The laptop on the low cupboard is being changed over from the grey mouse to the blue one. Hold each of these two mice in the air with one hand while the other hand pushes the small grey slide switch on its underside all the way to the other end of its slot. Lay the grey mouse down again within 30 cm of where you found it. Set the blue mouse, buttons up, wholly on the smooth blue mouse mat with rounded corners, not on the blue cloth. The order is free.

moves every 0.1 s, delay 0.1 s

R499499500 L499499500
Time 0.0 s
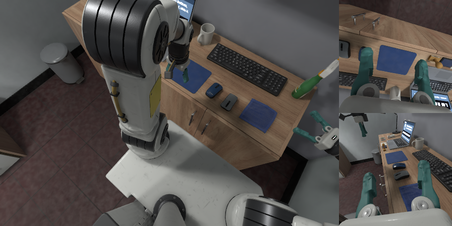C566 R615635303437507577576485563072e614578215 L509641354500600500422500563072e488540295

L500500499501502501500
L503500499502505502500
R499499499 L506501499503510503500
L510501499504514505500
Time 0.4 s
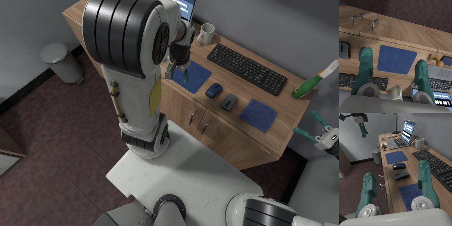C566 R615635303437507577576485563072e614578215 L510641353498600501425498566072e488540295

L512502499505518506500
L513503498505519507500
L513503498506520507500
L513503498506520507500
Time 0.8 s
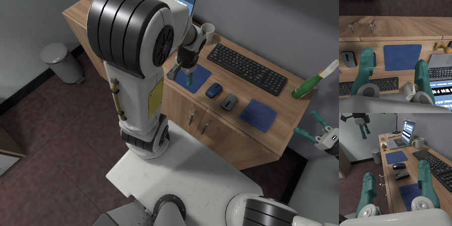C566 R615635303437507577576485563072e613578215 L515642353491599509442488581072e489541296

L513503499506520507500
L514503498506520507500
L514503499506520507500
L514503499506520507500
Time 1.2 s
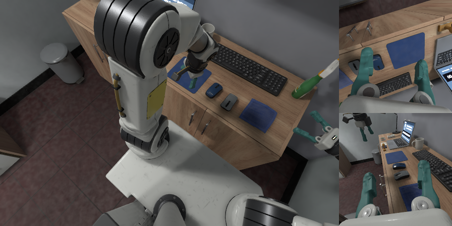C566 R615635303437507577576485563072e613578215 L520644353486597520467476591072e491541296

L514504499506519507500
L514504498506520507500
L514505498506520507500
L514505499505520507500
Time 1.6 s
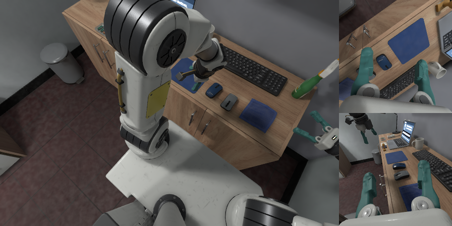C566 R615635303437507577576485563072e613578215 L526645352483593531495467594072e494541298

L514505499505519507500
L514505499506520507500
L514506499506520507500
L514507499506520507500
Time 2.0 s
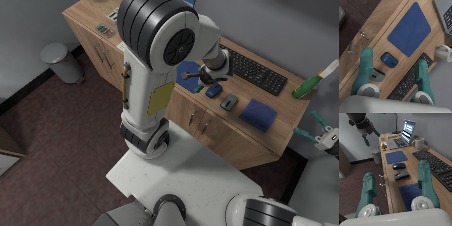C566 R614635303437507577576485563072e613578215 L532648352484589542522461590072e497542300

L514508499506519507500
L515508498506520507500
L515508498506520507500
L515509498506520507500
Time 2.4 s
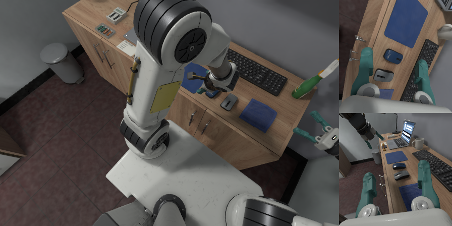C566 R614635303437507577576485563072e613578215 L538651352488584553548459577072e502544302

L514510498506520506500
L515510498505520506500
L515510499505520507500
L515511499506520507500
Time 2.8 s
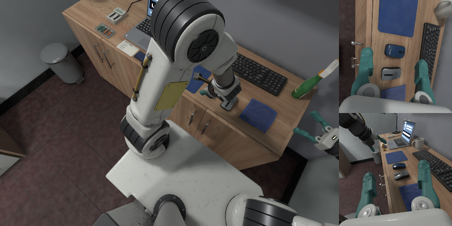C566 R614635303437507577576485563072e613578215 L544655351495579561570459559072e507546305

L515512498506520507500
L515512498506520507500
L515512498506520507500
L515513498506520506500
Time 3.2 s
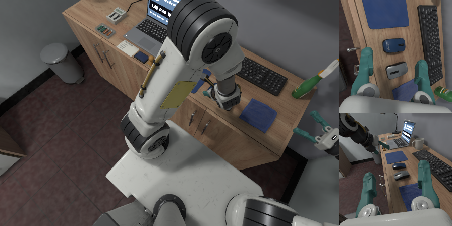C566 R614635303437507577576485563072e613578215 L550660351504574567586463535072e513550308

L515513498506520506500
L515514498505520507500
L515514498506520507500
L515515498506520507500
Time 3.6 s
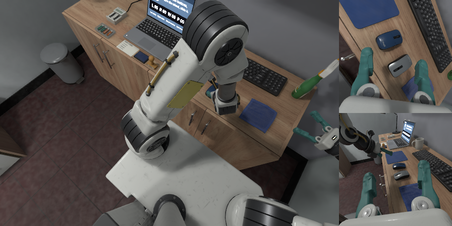C566 R614635303437507577576485563072e613578215 L556665350516570570595470509072e520555310

L515515497506520507500e519514500
L515515497505520507500e519514497
L515515497505520507500e520514493
L515516497506520506500e518516496
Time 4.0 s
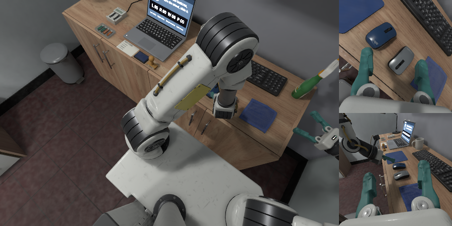C566 R614635303437507577576485563072e613578215 L563671349527567569596480481072e527560311

L515516497506520507500
L515517497506520507500
L515516497505519507500
L513515497505518506500
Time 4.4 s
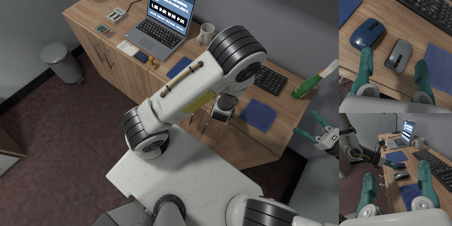C566 R614635303437507577576485563072e613578215 L569678348539565565589492455072e533566310

L511512498504515505500
L507509498503511503500
L504505499502507502500
L501502499
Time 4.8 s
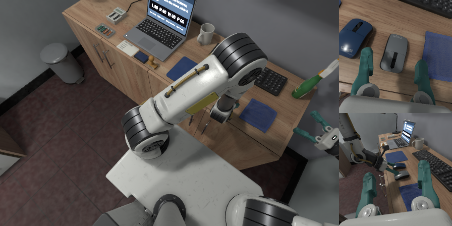C566 R614635303437507577576485563072e613578215 L573682347546564561580499440072e536571311

hold
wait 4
L498498500
hold
hold
